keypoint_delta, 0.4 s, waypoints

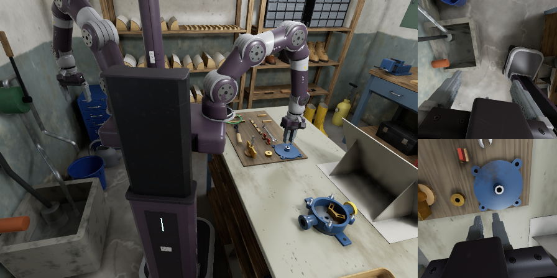R 400 603 887, 1 100 -1, 97 0 24, 21. L -626 453 996, 0 100 0, 100 0 -8, 94. Base. Camera 716, 1 56 83, 100 -2 0

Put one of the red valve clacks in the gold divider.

R450510594498500503499500502 L499500500501501501501501501 B500500500
